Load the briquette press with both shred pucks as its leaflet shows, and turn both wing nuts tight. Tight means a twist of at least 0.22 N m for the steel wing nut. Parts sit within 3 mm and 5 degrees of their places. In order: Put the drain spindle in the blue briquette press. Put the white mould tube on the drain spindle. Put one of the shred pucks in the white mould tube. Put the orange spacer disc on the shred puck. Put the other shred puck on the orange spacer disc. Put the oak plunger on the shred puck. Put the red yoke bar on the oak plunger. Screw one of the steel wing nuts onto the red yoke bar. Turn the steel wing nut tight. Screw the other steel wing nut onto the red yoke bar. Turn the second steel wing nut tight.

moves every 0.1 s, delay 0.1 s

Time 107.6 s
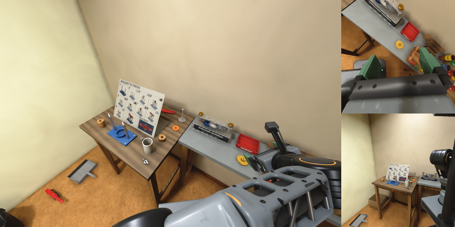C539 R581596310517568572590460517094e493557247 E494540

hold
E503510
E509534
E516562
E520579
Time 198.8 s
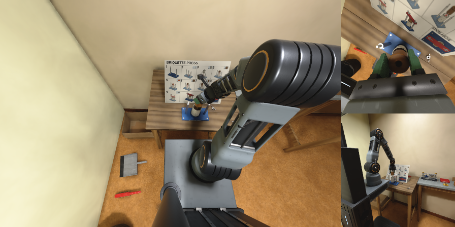C562 R542648354472590533576500565047e546536286 E500562

R500508500
R499517499
R499522499
R500522499
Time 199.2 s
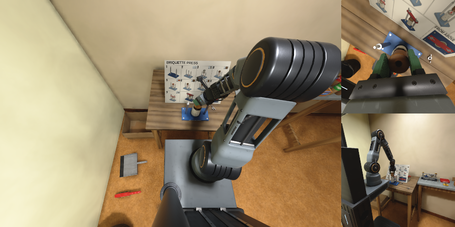C562 R542653354472590533576500565047e547538289 E500562

R500520499
R500516499
R500508500499500499500
hold
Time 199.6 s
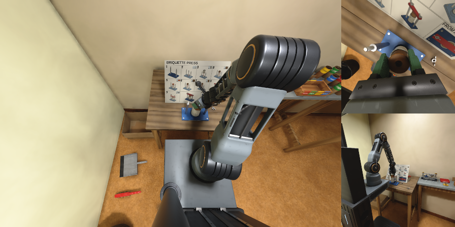C562 R542661354472590533576500565047e548541297 E500562

hold
hold
R500500500500500500513
hold
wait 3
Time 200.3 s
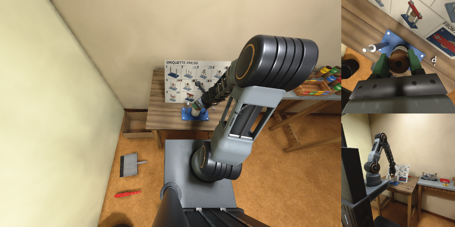C562 R542661354472590532576500565047e548541298 E500562

hold
hold
hold
R501487501
R502474503500499500500
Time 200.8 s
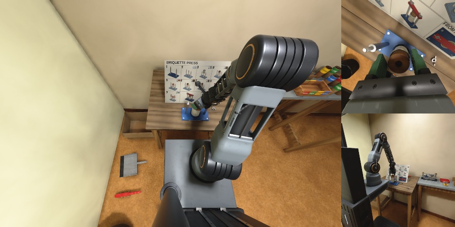C562 R542661354472590532576500565060e548541298 E500562

R505468508500494498500
R509468515498489496500
R512466520497487495500
R514464521497486494500
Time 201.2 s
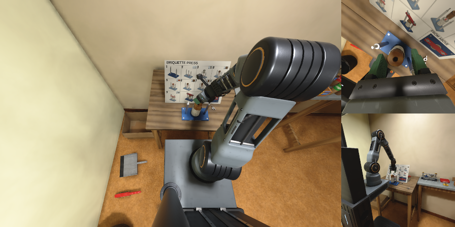C562 R544648357473592529570498571060e547538289 E500562

R515462521496484494500
R515463522496484494500
R515464522496484495500
R513464520496485496500
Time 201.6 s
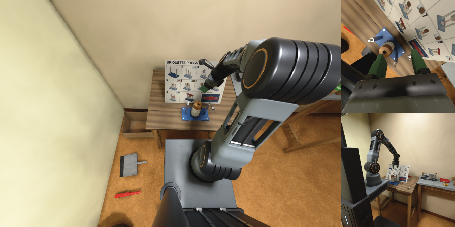C562 R551631366476595518552497586060e547537288 E500562

R511469518497487497500
R509476515498489498500
R505487508499494499500
R502496502
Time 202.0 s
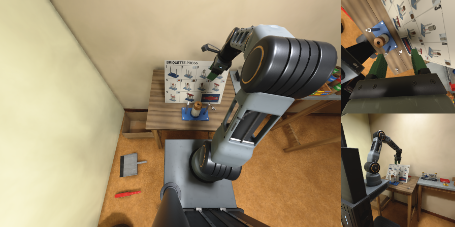C562 R556618374478597508533499594060e549539293 E500562

hold
R500500500500500500500
hold
B508500500
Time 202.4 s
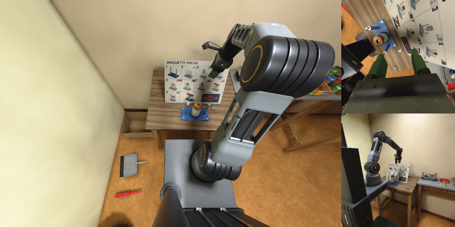C562 R557616375479597508532500595060e549539293 E500562

B521500500
B535500500
B546500501
B553500501
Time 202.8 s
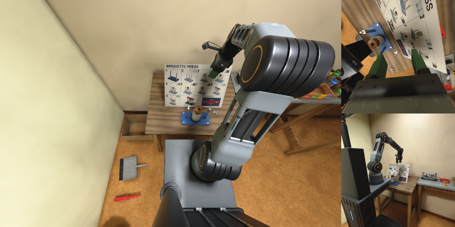C562 R557616375479597508532499595060e549539291 E500562

B557500501
B557500500
B552500500
B543500500
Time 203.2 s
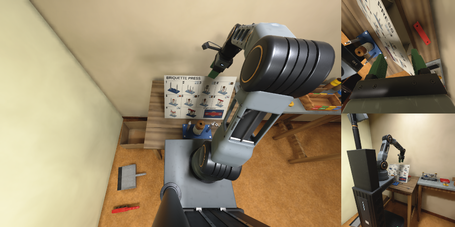C562 R557617375478597508532500595060e549539290 E500562

B531500501
B517500500
hold
hold
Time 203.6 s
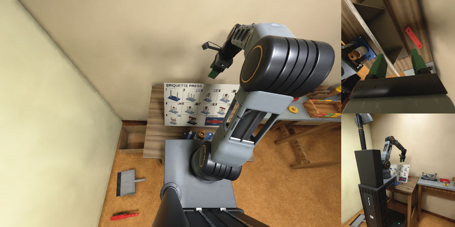C562 R557617374479597507532500595060e549539293 E500562

hold
hold
R505507508500494497500
R511515516501489495500
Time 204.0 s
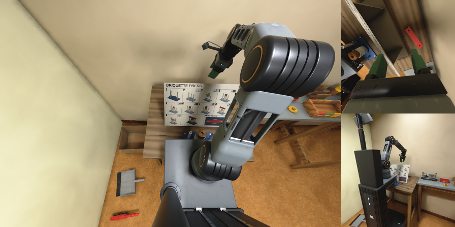C562 R557617375479597507531499595060e549539293 E500562

R514523522500486494500
R515528523500484492500
R515534524500483492500
R515540524500483493500
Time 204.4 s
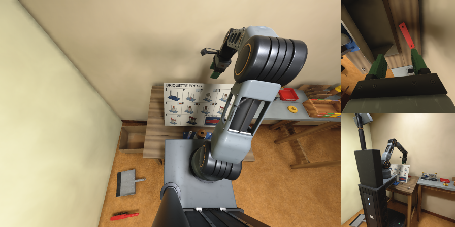C562 R563628385488599504508497600060e551545304 E500562

R514546521500485494500
R512549517500487494500
R509551514500490495500
R507553511500492497500
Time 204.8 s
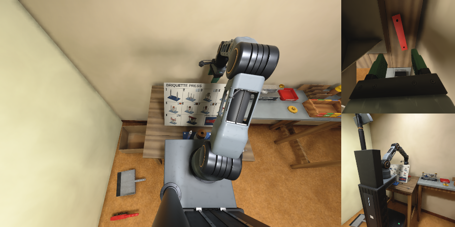C562 R569648393496600501486499599060e554557318 E500562

R506553508500494498500
R504552506500496498500
R502548503
R501541501
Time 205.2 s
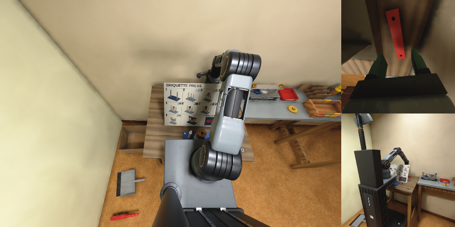C562 R571671397499600500478500598060e556570329 E500562

R501530500
R500519500
R499509500
hold
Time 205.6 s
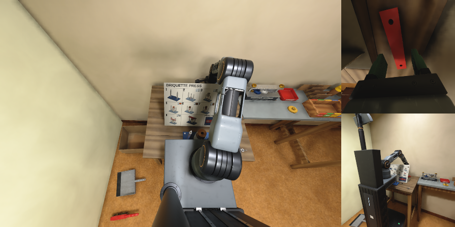C562 R571683397499600500478500598060e557579333 E500562

R500500500
hold
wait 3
R500511499500500499497
R500522499
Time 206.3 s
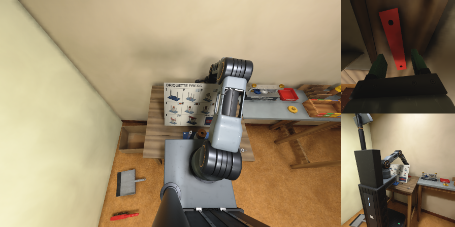C562 R571684397500600500478500598060e557579333 E500562

R500522499
R500516500
R500509499
hold
